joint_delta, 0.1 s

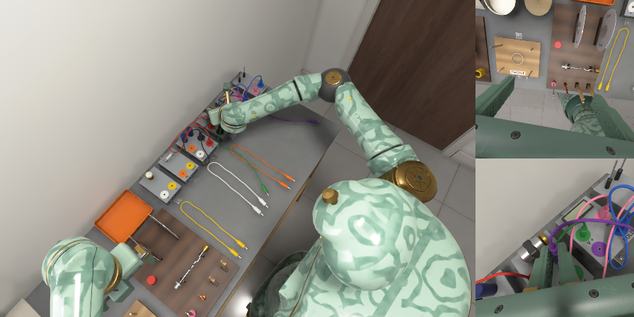R joints 109 28 -114 86 -155 84 75, 691 -221 89, 63 -32 -71, -44 -90 2, 11. L joints -4 125 37 111 164 -112 75, 416 329 314, 0 0 -100, 0 -100 0, 110. Torso joints 237. Base. Camera 215 219 974, 30 -34 -89, -74 -67 0

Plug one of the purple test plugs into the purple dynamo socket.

R485496489493490484522489 L502500500500501499500500 B500500500
